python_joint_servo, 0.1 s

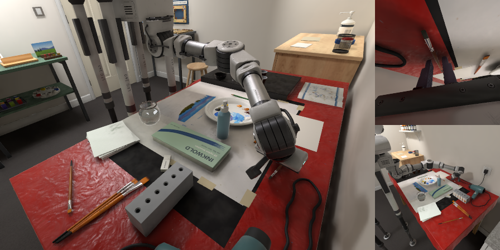R joints -4 90 103 56 111 106 -133, 869 -129 16, 8 61 -79, -99 13 0, 22. Torso joints 525. Base. Camera 913 -589 417, -56 61 -56, 76 65 -4
arm.servo_j([-0.064, 1.563, 1.797, 0.971, 1.931, 1.844, -2.313])
arm.gripper.move(0.022)
torso.move(0.525)
base.move(0.000, 0.000, 0.000)

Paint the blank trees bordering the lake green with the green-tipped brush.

arm.servo_j([-0.065, 1.566, 1.795, 0.973, 1.930, 1.847, -2.312])
arm.gripper.move(0.025)
